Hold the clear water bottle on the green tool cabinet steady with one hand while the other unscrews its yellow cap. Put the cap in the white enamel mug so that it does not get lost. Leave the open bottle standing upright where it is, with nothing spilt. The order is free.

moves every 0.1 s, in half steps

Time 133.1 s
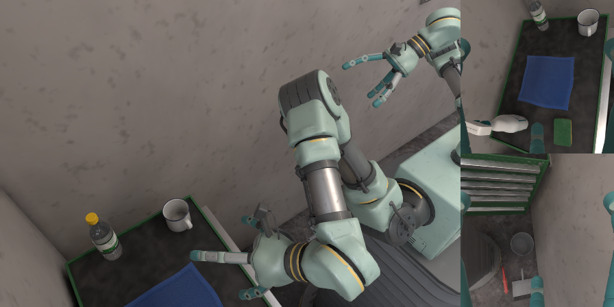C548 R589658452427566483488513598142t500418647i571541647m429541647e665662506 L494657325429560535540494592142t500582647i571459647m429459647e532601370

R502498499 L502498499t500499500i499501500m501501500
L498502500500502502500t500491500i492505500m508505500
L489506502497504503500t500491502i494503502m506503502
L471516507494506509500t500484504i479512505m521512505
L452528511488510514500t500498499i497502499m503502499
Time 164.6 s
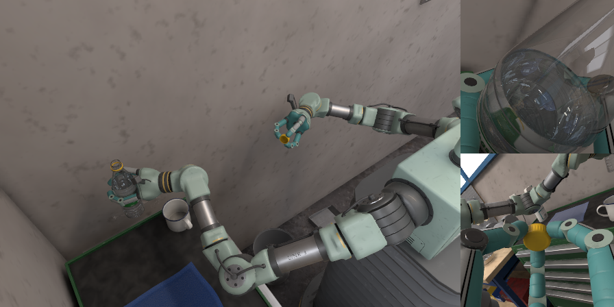C548 R536707451450484415449585514026t500480646i517511646m481512646e634723485 L407699397401516502487415550015t500515642i518491641m489495641e499711338

L398498428e492484508
L405504432498496500500
L421516442
L436528451
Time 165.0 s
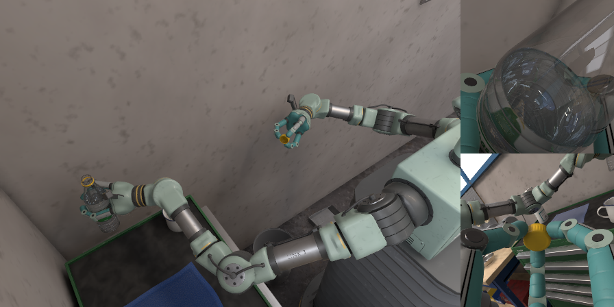C548 R536707451450483415449585513026t500480646i517511646m481512646e635724484 L389701385401516499486414550015t500515642i518491641m489495641e498708338

Rt499512494i486493493 L457544467
Rt499512494 L472556479
Rt499512494 L488568489
Rt499512495 L497576495
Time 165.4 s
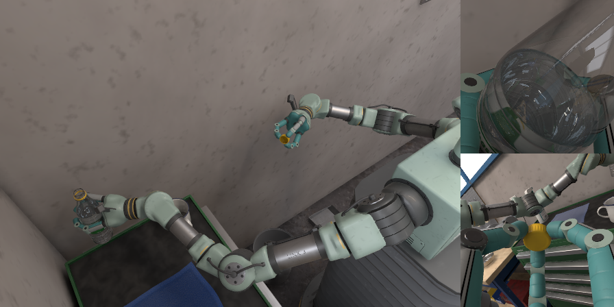C548 R536707451450483415449585513025t500480646i517511646m481512646e635724484 L383709382401516499486415550015t500515642i518491641m489495641e499711341

L503578497
L506580499
L507578498
L506576499
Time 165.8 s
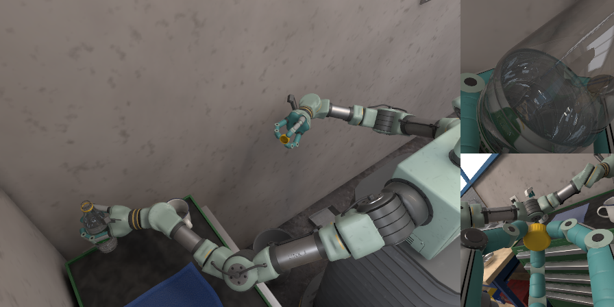C548 R536707451450483415449585513026t500480646i517510646m481512646e635724484 L383723381401516499486415550015t500515642i518491641m489495641e501717343

L506566499
L506556499
L506544499
L505530497
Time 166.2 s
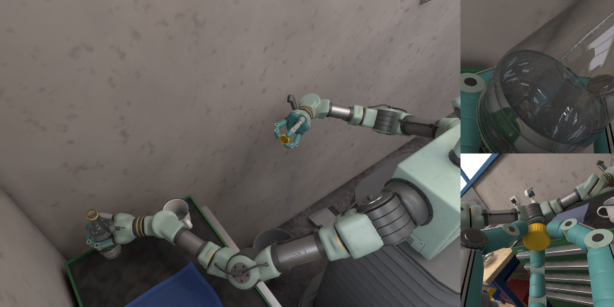C548 R536707451450483415449585513026t500480646i517510646m481512646e635724484 L383735381401516499486415550015t500515642i518491641m489495641e503722346

L506518499500500498500
L504508499
hold
L504498499
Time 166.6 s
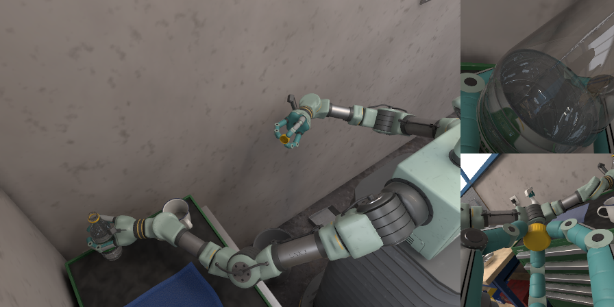C548 R536707451450483415449585513026t500480646i517510646m481512646e635724484 L383737381401516499486415550015t500515642i518491641m489495641e504723348

hold
L506496499
hold
hold
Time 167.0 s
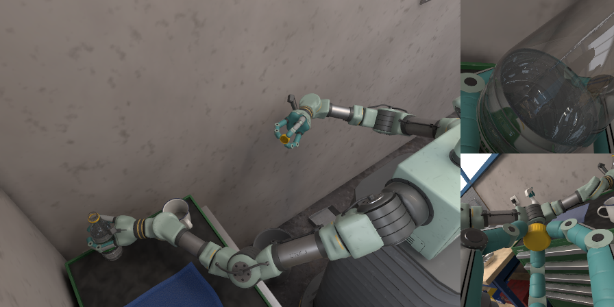C548 R536707451450483415449585513026t500480646i517510646m481512646e635724484 L383737381401516500486415550015t500515642i518492641m489495641e504723348

L504498499500500502500t501498499i491508496m503497500
Lt500499500i498502499m501499500
Lt500501500i501500500m499499500
Rt499512495m520487489 Lt500502500i501499500m498497500
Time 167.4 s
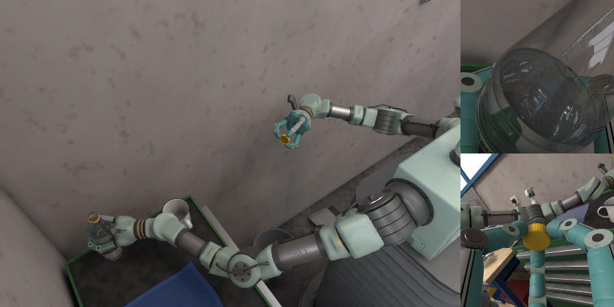C548 R536707451450483415449585513026t500480646i517510646m481512646e635724484 L383737381401516500486415550018t500516642i520490642m488497641e504723348

Rt499512495 Lt500503500i501499500m497496500
Rt499512495 L504496499t500507501i503498501m493494502
Rt499513494 Lt500520503i515490503m481486504
Rt499513494 Lt500524503i519487504m477483505
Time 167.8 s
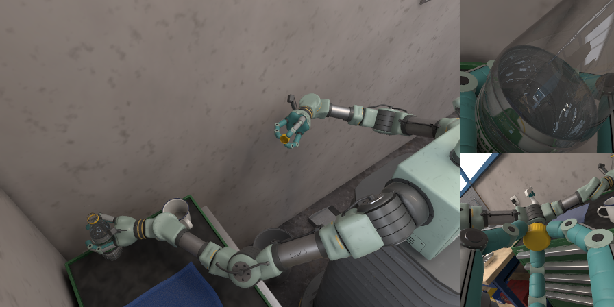C548 R536707451450483415449585513025t500480646i517510646m481511646e634723484 L383737381401516500486415550034t500525644i525487643m480491643e504723348

Rt499514494i485493493m520487488 Lt500516503i520486504m482487504
Rt499514494m521487488 Lt500506501i515490502m493495502
Rt499514494i484493492 Lt500505501i507495501m495497501
Rt499515493m521486487 L506494499t500505500i500501500m496498500
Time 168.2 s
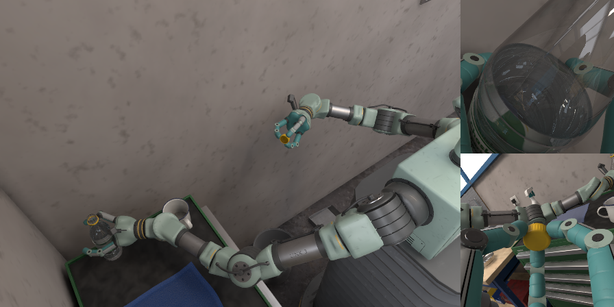C548 R536707451450483415449585513025t500480646i517510646m481511646e635724484 L383737381401516500486415550075t500541646i545473647m464479647e504723348

Rt499515493i483492491m522486487 L509494498t500509500i500501500m493496500e498494501
Rt499515493 L513494499t500508500m493496500
Rt499516493 L515492499i501499500m494497500
Rt499516492i482491490m523486486 L517492498t500509500i506496500m491495500
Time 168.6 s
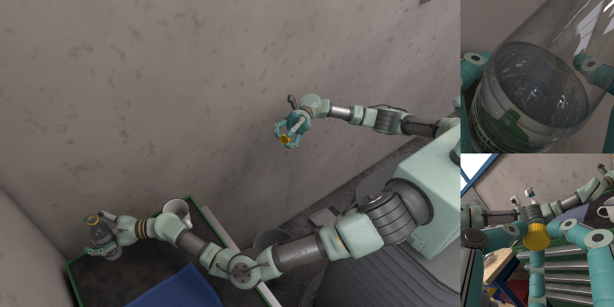C548 R536707451450483415449585513025t500480646i517510646m481511646e635723484 L384737382401515499486415550087t500551647i545474647m456474647e504723346

Rt499516492m523485486 L518492500t500505500i504498500m495498500
Rt499516492 L521492499t500512500i510494500m490494500
Rt499517492i481490490 L523486499t500505500i504498500m496498500
Rt499517492 L527480500t500511500i510494500m490494500
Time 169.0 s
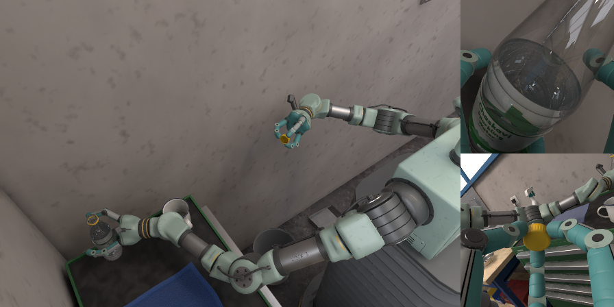C548 R536707451450483415449585513025t500480646i517510646m481511646e635723484 L387736382401515500486415550106t500561647i553470647m448470647e505724344

Rt499517492m523486486 L531472499t500508500
Rt499517492 L537464501
Rt499517492 L539460499
Rt499517492 L537462501
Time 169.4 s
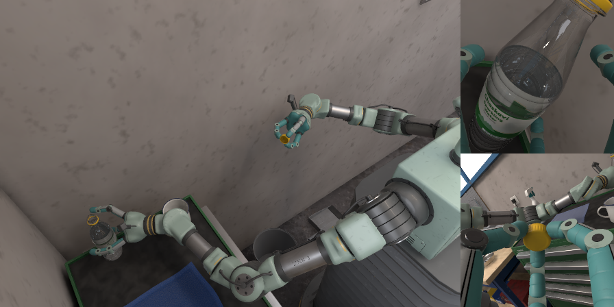C548 R536707451450483415449585513025t500480646i517510646m481512646e634723484 L392731382401516500486415550121t500569647i559466647m441466647e506723338

Rt499517492 L537462501
Rt499517492 L543454500
Rt499517492m523485486 L557442502t500492500i496502500m504503500
Rt499517492 L571426503t500486500i491505500m510506500
